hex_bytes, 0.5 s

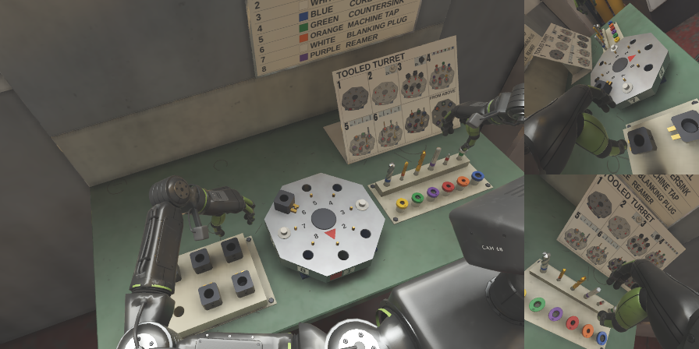R 442 728 669, 0 100 0, -35 0 94, 48, tips 15 15 124, 24 78 125, 6 78 125, -10 40 66, -22 39 59. L -142 772 466, 1 100 0, -87 1 -49, 59, tips 15 -9 124, 24 -84 126, 6 -84 126, -10 -41 66, -21 -39 60. Base. Camera 929, -7 78 63, 100 10 0

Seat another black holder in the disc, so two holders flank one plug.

8058017FF8008008007FF800800800800800800800800800800800800800800800840950B7A7F67FE9DC61A800800800800800800800800800800800800800800800800800800
